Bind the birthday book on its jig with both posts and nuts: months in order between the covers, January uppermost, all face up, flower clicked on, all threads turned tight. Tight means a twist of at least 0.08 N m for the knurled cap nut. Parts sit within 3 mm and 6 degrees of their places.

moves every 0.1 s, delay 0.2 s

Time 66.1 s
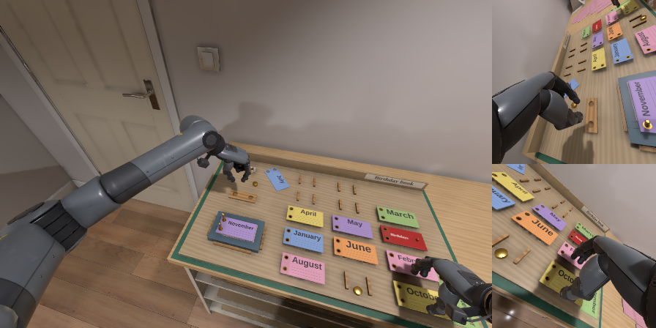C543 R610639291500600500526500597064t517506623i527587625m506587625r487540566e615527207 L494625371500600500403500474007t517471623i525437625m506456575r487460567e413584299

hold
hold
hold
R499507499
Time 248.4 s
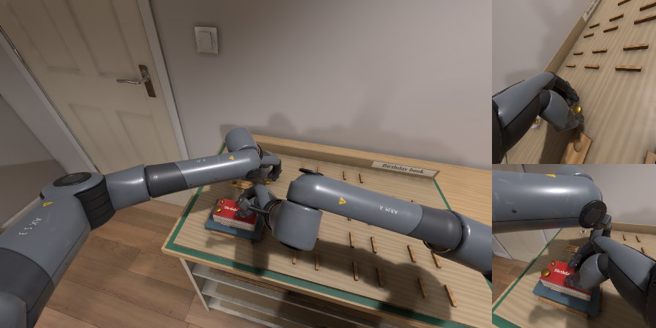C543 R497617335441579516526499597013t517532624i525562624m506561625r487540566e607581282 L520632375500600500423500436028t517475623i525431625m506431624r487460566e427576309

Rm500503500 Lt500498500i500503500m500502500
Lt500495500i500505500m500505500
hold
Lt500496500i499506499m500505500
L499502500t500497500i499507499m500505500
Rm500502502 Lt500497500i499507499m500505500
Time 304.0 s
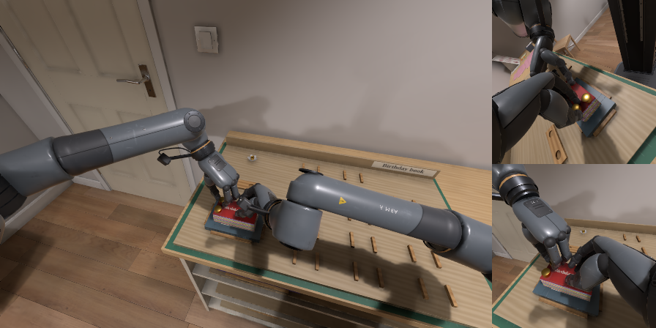C543 R497617335441579516526500597014t517532624i525562624m506562625r487540566e607581282 L484617343500600500416500554010t518467623i525439624m506442624r487459557e401558300

L500500500500503500500t500493498i500503499m500503499
L500500500500505500500t501500500i500499500m500499500r500501501
L501500500500505500500t500501500i500499500m500499500
L501500500500504500500t500502500i500498500m500498500
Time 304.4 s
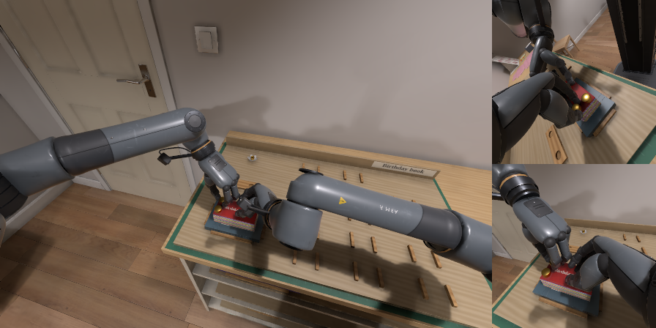C543 R498617335441579516526500597014t517532624i525562624m506562625r487540566e607581283 L484617344500600500417500556011t518468623i525439624m506442624r486458556e402558301

L500500500500491500500t499502500i500498500m500497500
Rm500503501 L500500500500474500500t499502500i500497500m500497500
L500501499500464500500t499501499i500499500e477489481
L500501499500461500500t498499499i500501500m500501500r500501507
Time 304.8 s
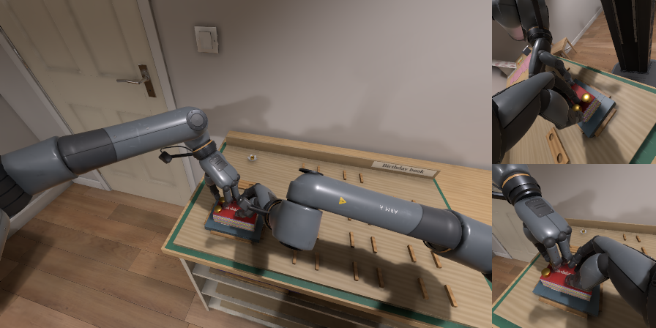C543 R497617335441579516526500597014t517532624i525562624m506562625r487540566e607581282 L484617343500600500417500555017t519471624i525437624m506439624r487459557e402559300

L501500499500461500500t499499500i500504500m500504500r500501510
L501501499500462500500t499501500
L501500500500472500500i500504500m500505500r500500504
L501500500500485500500i500504500m500499500
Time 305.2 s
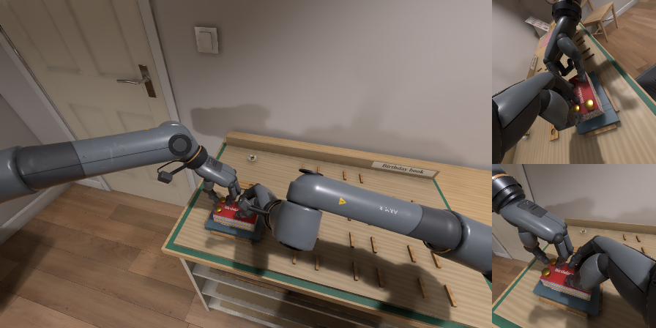C543 R498617335441579516526500597014t517532624i525562624m506563625r487540566e607581283 L485617343500600500400500502017t517472623i525437624m506439624r487460563e392554292

L500501500500492500500i500504500m500499500
L500501500500494500500i500504500
Rm500502501 L499501501500508500500i500504500
L499501501500527500500i500505500
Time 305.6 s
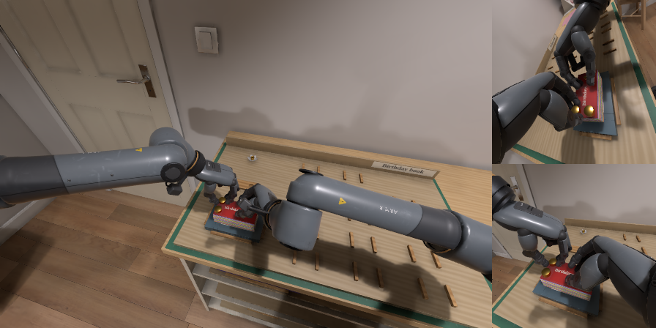C543 R497617335441579516526500597014t517532624i525562624m506562625r487540566e607581282 L485617343500600500404500473016t517473623i525442624m506440625r487460567e389552288

L499501501500538500500t500498500i500501500m500501500
L500501501500540500500t501491498i500504498m500504498r500500499
L500501500500540500500t501483496i499508497m500508497r500500497
L500501500499539500500t501480494i499510496m500509496e525509522
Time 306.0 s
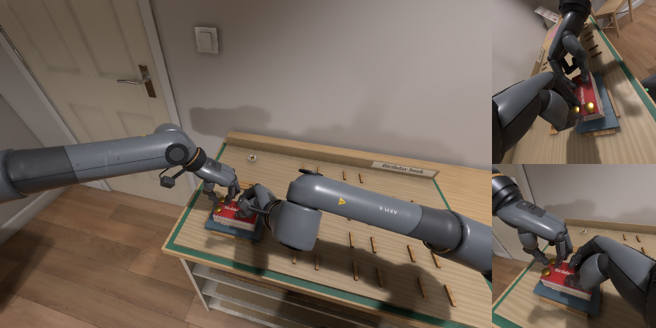C543 R497617335441579516526499597014t517532624i525562624m506563625r487540566e607581283 L485617343500600500400500497015t517473623i524443625m506440625r487460567e392554293

L500500501499527500500i499510496m500507497r500500497
Rm500501501 Li499511496m500508497r500500497
Lr500500497
Lt498482495r500500497
